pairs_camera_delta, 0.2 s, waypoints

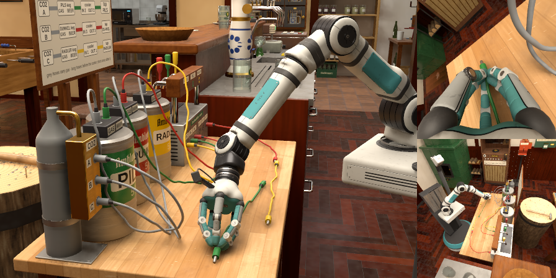R 18 231 1102, -17 81 -56, 13 58 80, 8, tips 0 -7 146, 10 0 147, 3 9 142, -14 12 148, -10 -1 147. Base. Camera 547, 0 -96 -27

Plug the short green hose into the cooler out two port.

position x=-3 y=+8 z=-5 rotation rx=-0.1 ry=+0.2 rz=+0.3 grip=-8 thumb thumb_x=+0 thumb_y=+4 thumb_z=-3 index index_x=-9 index_y=+0 index_z=-5 middle middle_x=+2 middle_y=-2 middle_z=+0 ring ring_x=+9 ring_y=-5 ring_z=-5 little little_x=+9 little_y=+1 little_z=-5 | base forward=+0 left=+0 turn_left=+0.0
